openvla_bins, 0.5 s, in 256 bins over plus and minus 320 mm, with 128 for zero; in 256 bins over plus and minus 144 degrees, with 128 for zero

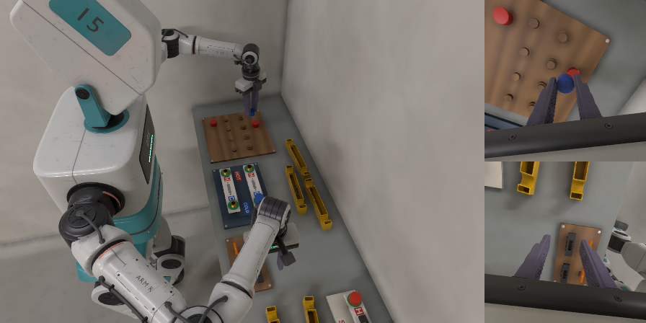R 72 288 940, 1 68 73, -98 17 -14, 53. L 37 -213 1436, 2 68 74, 70 -54 47, 30. Base. Camera 991, -2 -68 -73

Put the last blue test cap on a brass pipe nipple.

128 128 128 128 128 128 106 119 168 89 127 105 104 0 128 128 128
